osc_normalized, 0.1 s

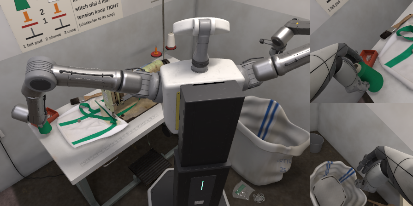R 399 -534 1032, 0 0 -100, 78 -62 0, 25, tips 15 30 134, 26 71 135, 7 72 135, -11 43 71. L 253 810 874, 13 4 -99, -96 -24 -14, 49, tips 13 -16 134, 26 -82 135, 7 -82 135, -11 -46 60. Base. Camera -714 240 1776, 75 -5 -66, -10 -99 -4

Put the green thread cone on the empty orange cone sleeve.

[-0.002, -0.004, -0.001, 0.000, 0.000, 0.000, 0.52, 0.000, 0.000, 0.000, 0.000, 0.000, 0.000, 0.000, 0.000, 0.000, 0.000, 0.000, 0.000, 0.060, -0.060, 0.048, 0.007, 0.009, 0.008, 0.33, 0.000, 0.000, 0.000, 0.000, 0.000, 0.000, 0.000, 0.000, 0.000, 0.000, 0.000, 0.000, 0.000, 0.000, 0.000]
